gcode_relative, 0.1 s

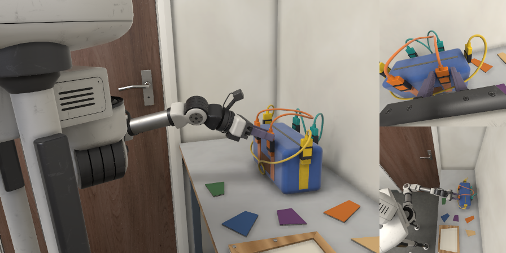R 754 -31 166, 75 -52 -41, -56 -83 2, 39. Base. Camera 1 -567 467, 62 73 -28, 75 -66 -6

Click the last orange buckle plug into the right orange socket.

G91 G1 X-5.3 Y3.3 Z6.0
